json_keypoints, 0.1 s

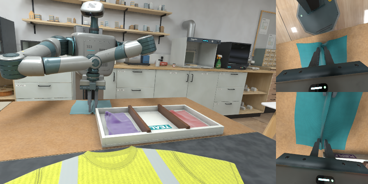R 449 -126 13, 0 0 -100, 29 96 0, 20. L 279 -75 13, 0 0 -100, 29 96 0, 20. Base. Camera 1335 -382 343, -83 51 -23, 51 86 6
{"right": {"points": [448.4, -125.5, 133.3, 442.8, -144.9, 13.4, 454.4, -107.0, 13.2]}, "left": {"points": [279.4, -74.7, 133.3, 285.1, -56.0, 13.3, 273.5, -93.9, 13.4]}, "base": [0.0, 0.0, 0.000]}

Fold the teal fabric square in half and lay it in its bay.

{"right": {"points": [446.4, -125.3, 130.4, 440.5, -142.6, 10.5, 450.6, -109.6, 10.2]}, "left": {"points": [277.2, -74.0, 130.7, 281.8, -57.9, 10.6, 271.7, -90.6, 10.7]}, "base": [0.0, -0.1, 0.000]}
